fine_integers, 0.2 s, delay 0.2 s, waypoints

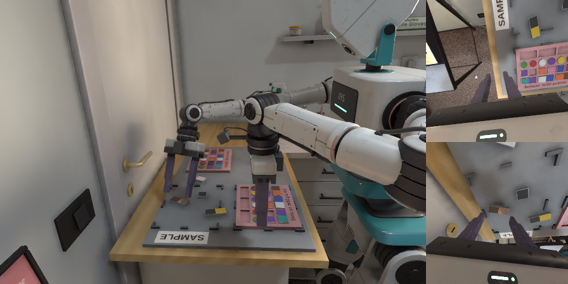R 654 63 58, 17 41 -90, -93 37 0, 73. L 400 270 117, 0 0 -100, 0 -100 0, 37. Base. Camera 446 829 509, 10 -93 -34, -99 -9 -5
65351,6307,5845,-15380,22709,3512,7303,39961,26975,11679,31398,44,-12,3703,0,0,0

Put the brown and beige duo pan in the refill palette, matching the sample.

65186,6519,5016,-15493,22664,3573,7303,39959,26983,11679,31425,-93,-81,3703,-26,6,1
